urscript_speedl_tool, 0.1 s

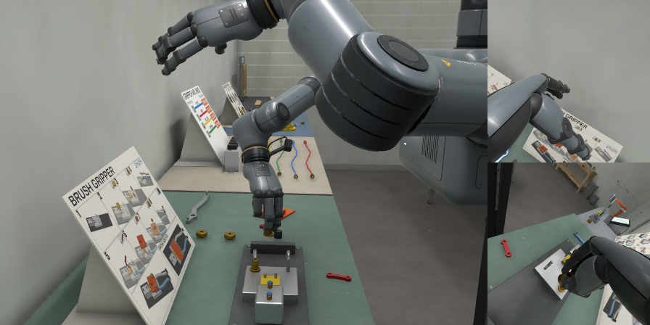R 58 376 993, 1 100 0, 21 0 -98, 5, tips 16 37 123, 24 58 124, 6 59 124, -14 43 56. L -90 5 853, -48 55 68, 80 -4 60, 96, tips 17 13 122, 29 -106 123, 6 -107 125, -18 -107 121. Base. Camera 505, 0 23 97, 100 0 0

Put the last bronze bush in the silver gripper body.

speedl(in_tool([0.099, 0.116, 0.028, 0.05, 0.01, -0.26]), a=5) # right
rq_move(255) # right
set_thumb([0.000, 0.000, 0.000]) # right
set_index([0.000, 0.000, 0.000]) # right
set_middle([0.000, 0.000, 0.000]) # right
set_ring([0.000, 0.000, 0.000]) # right
speedl(in_tool([0.000, 0.000, 0.000, 0.00, 0.00, 0.00]), a=5) # left
rq_move(0) # left
set_thumb([0.000, 0.000, 0.000]) # left
set_index([0.000, 0.000, 0.000]) # left
set_middle([0.000, 0.000, 0.000]) # left
set_ring([0.000, 0.000, 0.000]) # left
set_base([0.000, 0.000, 0.00])
